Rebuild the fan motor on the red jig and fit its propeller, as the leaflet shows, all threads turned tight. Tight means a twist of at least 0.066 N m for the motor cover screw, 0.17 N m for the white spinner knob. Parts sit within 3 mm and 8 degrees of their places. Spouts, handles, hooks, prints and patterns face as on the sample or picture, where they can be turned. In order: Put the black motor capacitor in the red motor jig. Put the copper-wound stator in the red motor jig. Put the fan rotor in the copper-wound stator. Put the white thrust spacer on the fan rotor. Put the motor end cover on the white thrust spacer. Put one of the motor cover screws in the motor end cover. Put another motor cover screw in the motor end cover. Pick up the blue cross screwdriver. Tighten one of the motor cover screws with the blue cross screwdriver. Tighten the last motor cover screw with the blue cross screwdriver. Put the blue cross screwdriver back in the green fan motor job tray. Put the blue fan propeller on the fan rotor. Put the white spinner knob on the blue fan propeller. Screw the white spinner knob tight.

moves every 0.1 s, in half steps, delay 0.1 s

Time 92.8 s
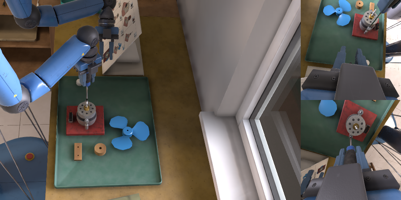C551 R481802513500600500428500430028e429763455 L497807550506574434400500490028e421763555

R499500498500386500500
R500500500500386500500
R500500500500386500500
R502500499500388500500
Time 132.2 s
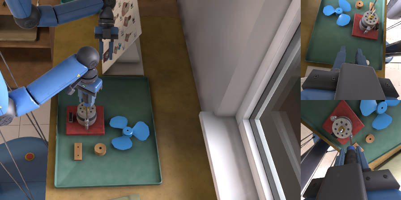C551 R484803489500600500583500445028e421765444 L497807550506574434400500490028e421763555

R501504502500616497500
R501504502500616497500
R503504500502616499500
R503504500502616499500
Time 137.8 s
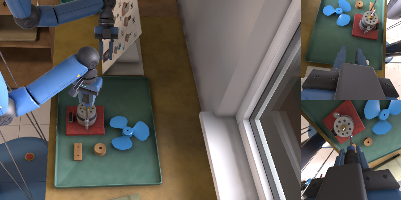C551 R484803489500600500592500460028e421765444 L497807550506574434400500490028e421763555

R501504502500618497500
R501504502500618497500
R503504500502618499500
R503504500502620499500
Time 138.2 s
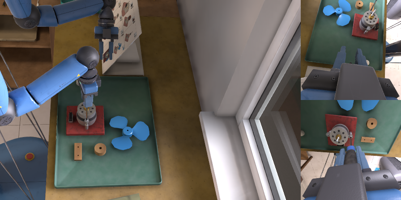C551 R483803489500600500527500404028e421765444 L497807550507574434400500490028e421763555

R503504500500618497500
R501504502500618497500
R503504500500614497500
R503504500500588497500
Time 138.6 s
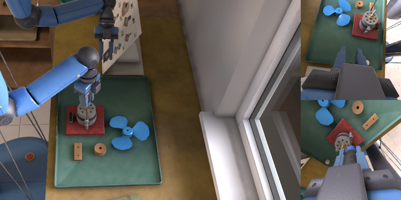C551 R484803489500600500442500418028e421765444 L497807550506574434400500490028e421763555

R502504499500562500500
R502504499500552500500
R500504500499546498500
R500504500500528497500
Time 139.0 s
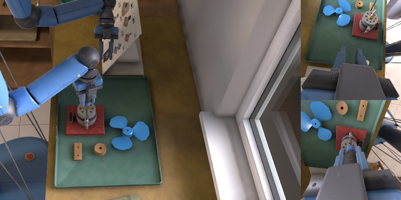C551 R484803489499600500409500459028e421765444 L497807550506574434400500490028e421763555

hold
R502504499500504500500
hold
hold
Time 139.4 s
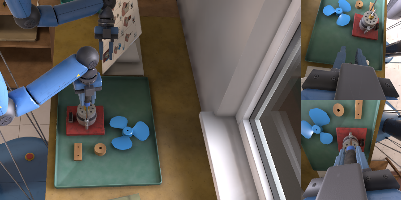C551 R484803489500600500404500471028e421765444 L497807550507574434400500490028e421763555

R500498500
R500492500500492497500
R500492500500452497500
R499496498500410500500
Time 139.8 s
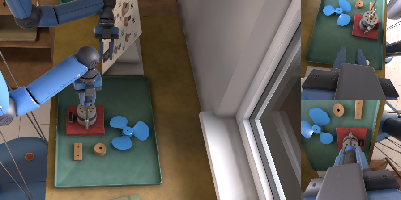C551 R484803489500600500405500468028e421765444 L497807550506574434400500490028e421763555

R499498498498390501500
R500498500500388500500
R500500500500388500500
R499500498500386500500
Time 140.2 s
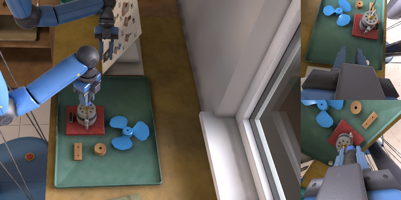C551 R484802489500600500454500411028e421765444 L497807550506574434400500490028e421763555

R499500498500386500500
R499500498500386500500
R500500500499386498500
R502498499499386498500
